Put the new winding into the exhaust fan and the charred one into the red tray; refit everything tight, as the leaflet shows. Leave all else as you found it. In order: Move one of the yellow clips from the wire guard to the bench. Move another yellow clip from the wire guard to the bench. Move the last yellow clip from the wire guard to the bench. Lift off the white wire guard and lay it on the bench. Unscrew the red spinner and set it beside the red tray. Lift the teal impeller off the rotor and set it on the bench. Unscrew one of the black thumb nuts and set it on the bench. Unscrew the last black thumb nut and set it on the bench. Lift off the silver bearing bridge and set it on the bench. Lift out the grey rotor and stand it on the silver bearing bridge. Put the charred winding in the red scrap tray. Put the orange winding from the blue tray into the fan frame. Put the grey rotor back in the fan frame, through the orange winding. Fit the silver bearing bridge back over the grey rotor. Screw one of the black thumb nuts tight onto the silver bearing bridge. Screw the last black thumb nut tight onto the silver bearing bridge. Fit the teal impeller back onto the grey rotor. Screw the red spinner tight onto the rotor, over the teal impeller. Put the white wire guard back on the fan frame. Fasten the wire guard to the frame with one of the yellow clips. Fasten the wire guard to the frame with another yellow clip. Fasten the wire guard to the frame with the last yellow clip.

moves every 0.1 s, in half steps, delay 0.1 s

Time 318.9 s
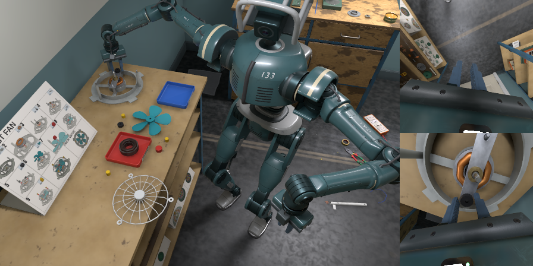C549 R391755575500600500414499449034e463677583 L557734353500600500559500419020e629688376

R498500499500396500500
R500500500500434500500
R500500500500474500500
hold
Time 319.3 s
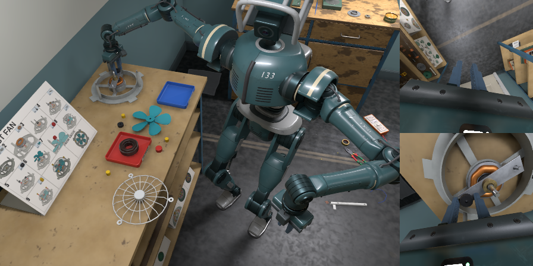C549 R391755575500600500457500410034e463677583 L557734353500600500559500419020e629688376

R500500500500500500466
hold
hold
hold
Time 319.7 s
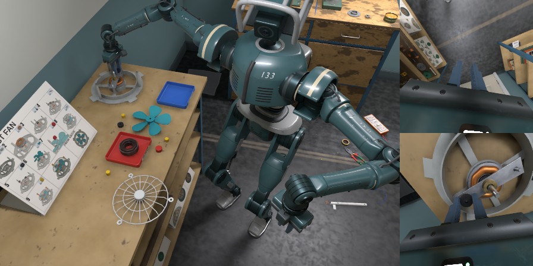C549 R391755575500600500458500409026e463677583 L557734353500600500559500419020e629688376

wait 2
R500500500500546500500e503504502
R500500500500592500500
R500500500500614500500
R500500500500614500500
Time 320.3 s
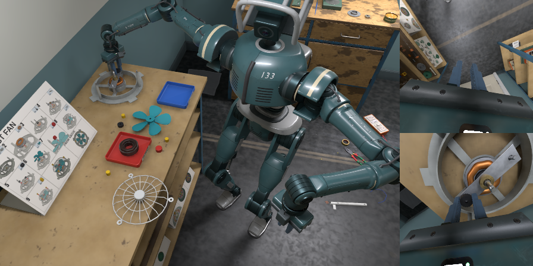C549 R391755575500600500432500427026e463678583 L557734353500600500559500419020e629688376

R500500500500614500500
R502500501500614500500
R502500501500614500500e502500501
R502500501500614500500
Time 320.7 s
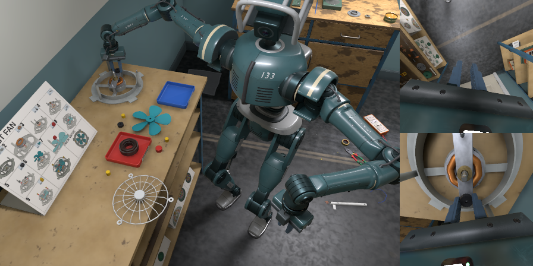C549 R391755575500600500400500500026e462677583 L557734353500600500559500419020e629688376

R502500501500616500500
R502500501502616501500
R502500501502614501500
R502500501502614501500
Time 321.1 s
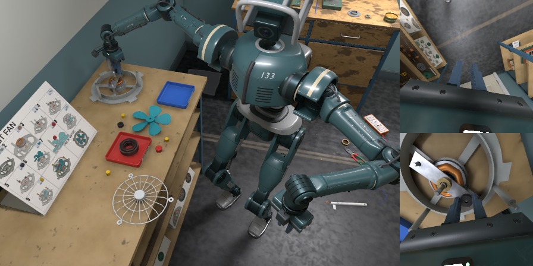C549 R391755575500600500432500573026e462676583 L557734353500600500559500419020e629688376

R502500501502616501500
R502500501502614501500e503500502
R502500501502614501500
R502500501502614501500
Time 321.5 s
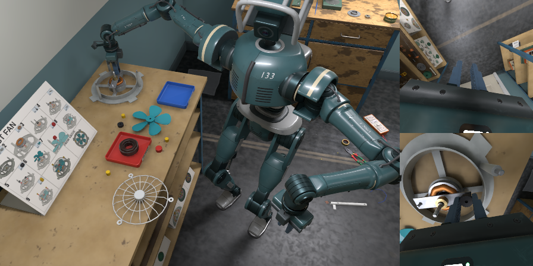C549 R391755575500600500507500600026e462676582 L557734353500600500559500419020e629688376

R502500501502614501500
R503500499502614501500
R503500499500616500500
R503500499500616500500
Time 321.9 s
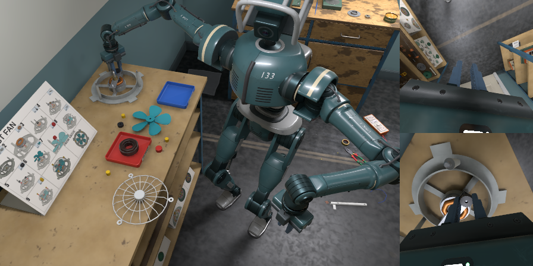C549 R391755575500600500578500563026e462674582 L557734353500600500559500419020e629688376

R503500499500614500500e500498500
R501500498500614500500
R501500498500616500500
R500500500499616502500
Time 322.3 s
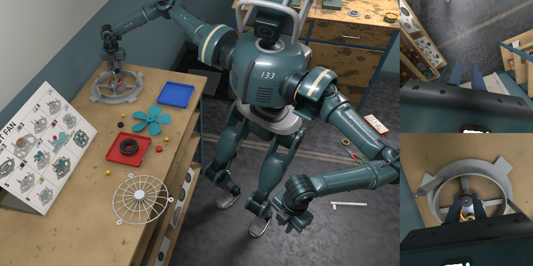C549 R391755575500600500599500487026e461674581 L557734353500600500559500419020e629688376

R502500501499618502500
R502500501500612500500
R502500501500574500500
hold
